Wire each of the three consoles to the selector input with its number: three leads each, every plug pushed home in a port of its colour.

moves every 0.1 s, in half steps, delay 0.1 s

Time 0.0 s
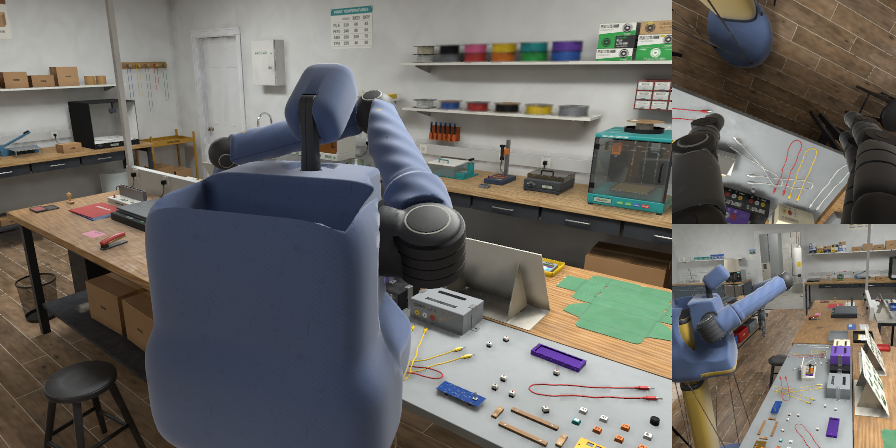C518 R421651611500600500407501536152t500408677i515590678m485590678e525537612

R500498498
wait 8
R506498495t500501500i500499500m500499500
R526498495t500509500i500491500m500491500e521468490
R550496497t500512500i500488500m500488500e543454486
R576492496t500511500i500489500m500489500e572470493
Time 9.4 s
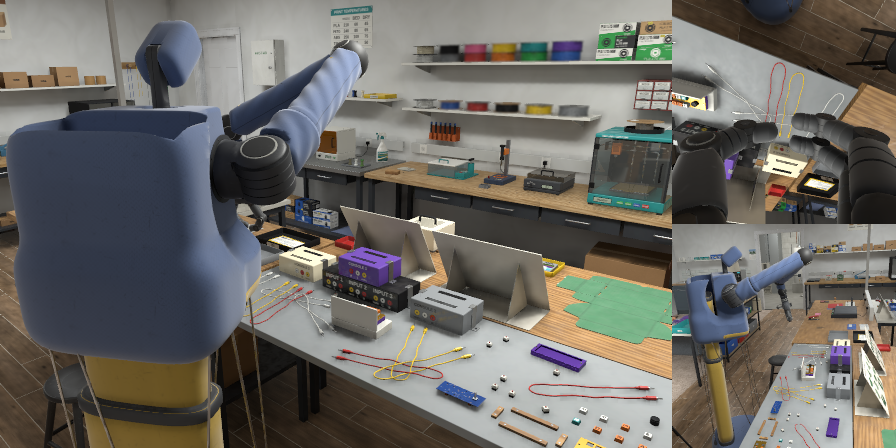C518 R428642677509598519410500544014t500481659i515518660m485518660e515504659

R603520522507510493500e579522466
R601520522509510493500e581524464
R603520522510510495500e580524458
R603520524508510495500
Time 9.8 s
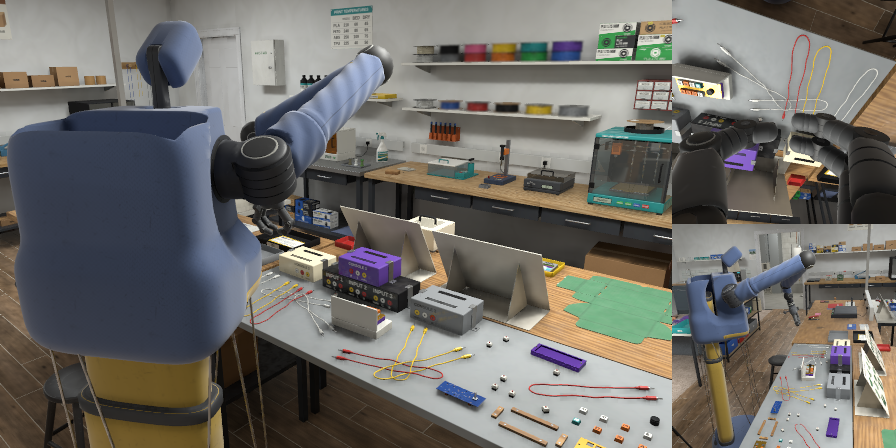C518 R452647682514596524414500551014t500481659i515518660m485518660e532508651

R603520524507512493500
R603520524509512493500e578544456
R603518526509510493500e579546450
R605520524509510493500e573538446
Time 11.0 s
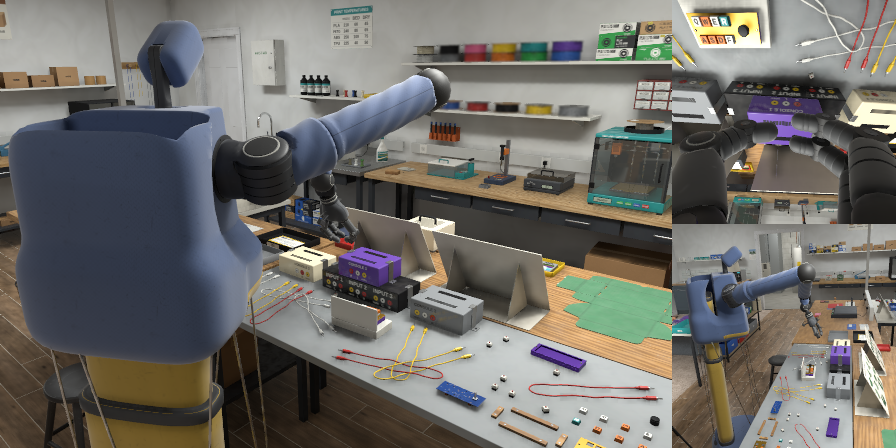C518 R504658695527591532425500566014t500481659i515518660m485518660e563523629

hold
hold
hold
R494496499
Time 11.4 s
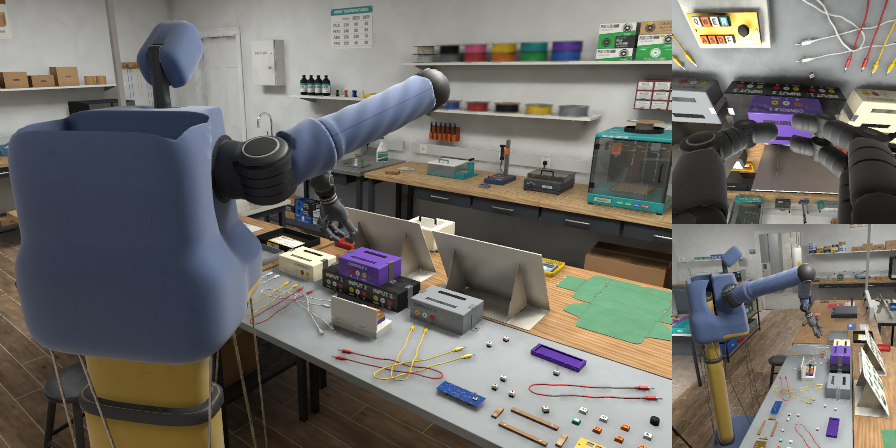C518 R504658695528591532425500566014t500481659i515518660m485518660e563523629

hold
hold
hold
R515502486498498500500
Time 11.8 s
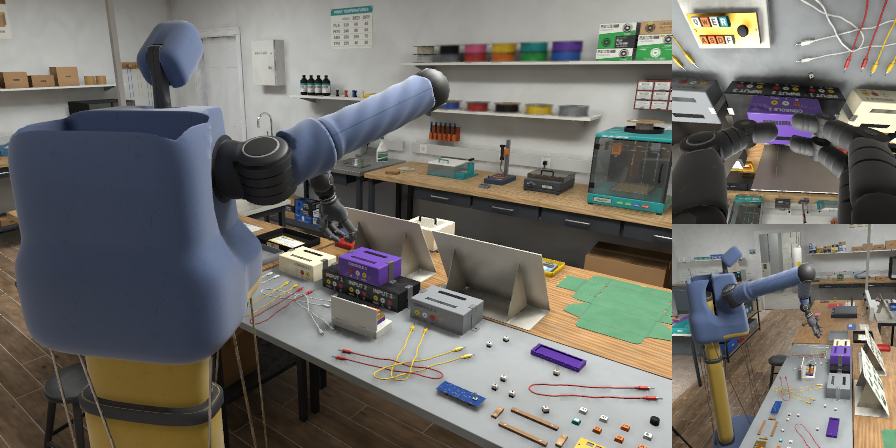C518 R504658695528591532425500566014t500481659i515518660m485518660e562523629

R535510472496494502500
R556524458493490507500
R571538449489486509500e582546391
R577548444487484511500e577550384
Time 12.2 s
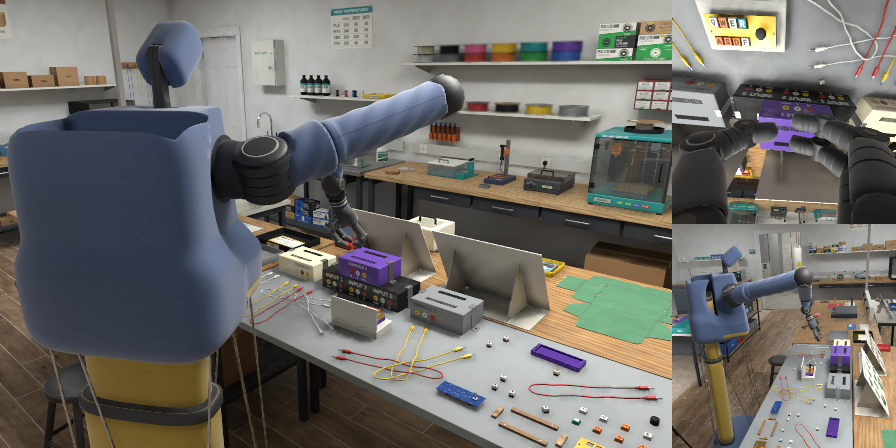C518 R515664687522593528420500560014t500481659i515518660m485518660e576530612

R575550446487484511500e567556387
R573552446485484510500
R573554446485484510500e553576390
R573554446485484510500e549596389
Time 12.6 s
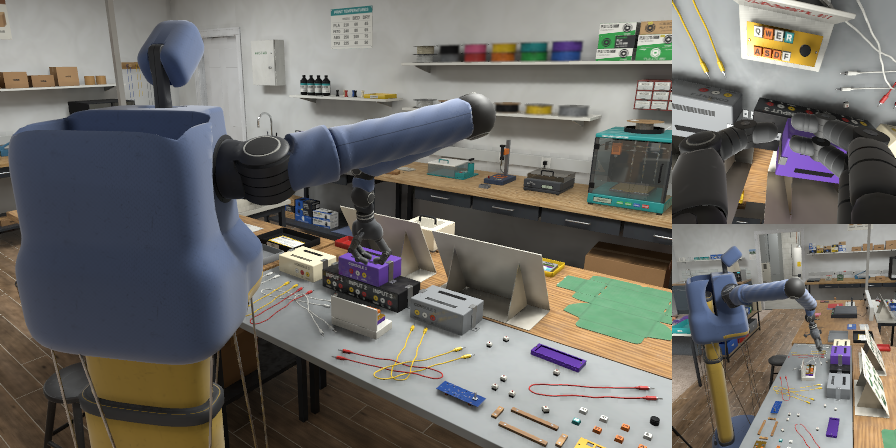C518 R532676676511597519413500550014t500481659i515518660m485518660e588542589

R573552448485484508500e537592404
R575552448485484508500e523562425
R573556448484484506500
R569556449484486506500
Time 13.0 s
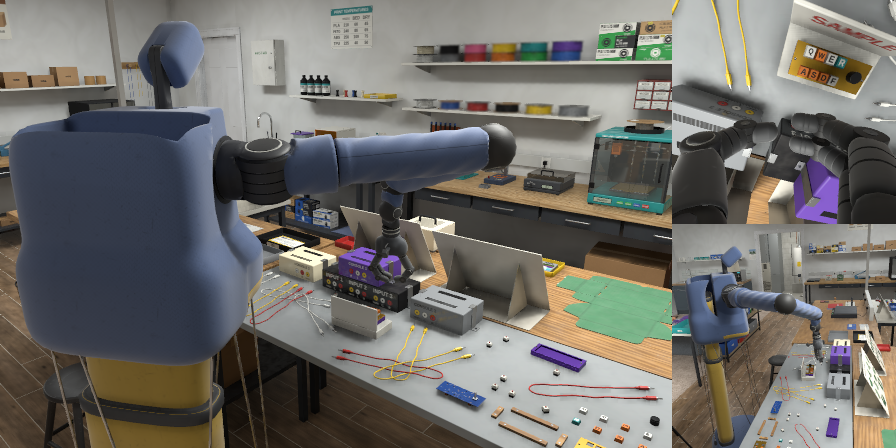C518 R549689664503600508408500538014t500481659i515518660m485518660e594557572

R567556451486488505500
R554546460490490503500
R537534470494494501500e504524481
R518516484e503520488
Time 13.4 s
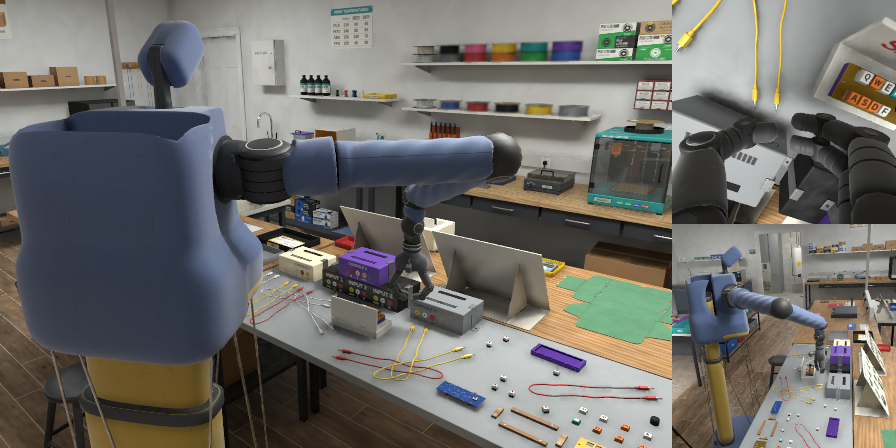C518 R561700655499600500405499531014t500481659i515518660m485518660e595561566

hold
hold
hold
hold
